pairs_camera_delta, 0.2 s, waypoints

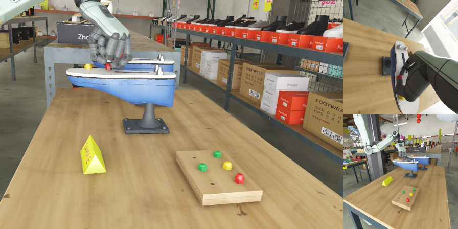R -172 -126 845, -20 92 33, 90 30 -30, 4, tips 23 40 129, 24 72 131, 8 54 76, -13 51 68. Base. Camera 297, 6 -96 -29

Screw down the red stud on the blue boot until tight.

position x=+4 y=+0 z=+0 rotation rx=+3.4 ry=-46.3 rz=-14.1 grip=+4 thumb thumb_x=-1 thumb_y=-3 thumb_z=+0 index index_x=-1 index_y=+3 index_z=+0 middle middle_x=-1 middle_y=-1 middle_z=+12 ring ring_x=+0 ring_y=-3 ring_z=+11 | base forward=+0 left=+0 turn_left=+0.0
